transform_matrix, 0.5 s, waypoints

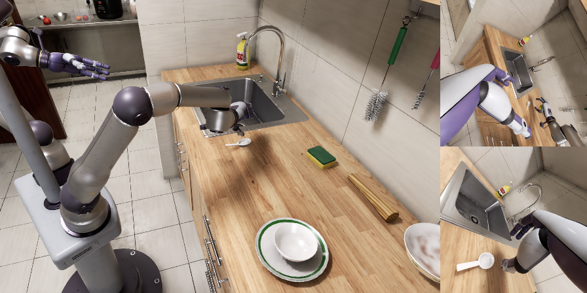R 627 -312 105, 53 -4 -84, 72 55 42, 60, tips 17 13 137, 26 89 138, 6 90 138, -15 90 134. L 263 84 312, 47 -87 -17, -75 -49 44, 106, tips 17 12 136, 28 -115 137, 6 -116 138, -18 -116 134. Camera -81 -943 738, 54 58 -62, 74 -68 1
right matrix: -0.449 0.717 0.533 0.627 0.831 0.554 -0.045 -0.312 -0.327 0.423 -0.845 0.105; gripper: 0.060; thumb: 0.017 0.013 0.137; index: 0.026 0.089 0.138; middle: 0.006 0.090 0.138; ring: -0.015 0.090 0.134
left matrix: 0.460 -0.753 0.470 0.263 0.081 -0.492 -0.867 0.084 0.884 0.437 -0.166 0.312; gripper: 0.106; thumb: 0.017 0.012 0.136; index: 0.028 -0.115 0.137; middle: 0.006 -0.116 0.138; ring: -0.018 -0.116 0.134

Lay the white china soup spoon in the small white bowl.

right matrix: -0.832 0.357 0.424 0.620 0.405 0.914 0.025 -0.310 -0.379 0.193 -0.905 0.087; thumb: 0.016 0.013 0.137; middle: 0.005 0.090 0.138; ring: -0.016 0.090 0.134
